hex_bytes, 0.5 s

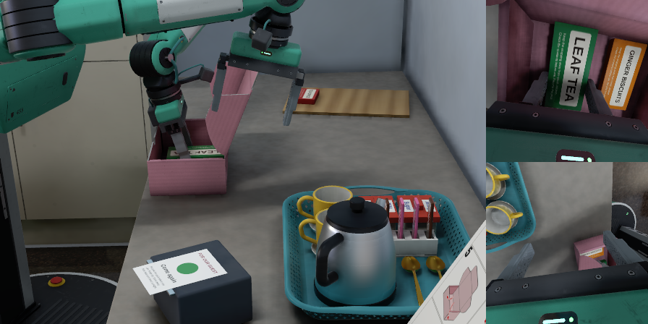R 1 448 1220, -24 97 0, -97 -24 1, 110. L -136 632 1485, 26 97 0, 0 0 -100, 57. Base. Camera 1460, -1 41 91, 100 3 0

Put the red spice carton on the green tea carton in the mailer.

8008008008008008000007E87FE8338088178045AE800800800
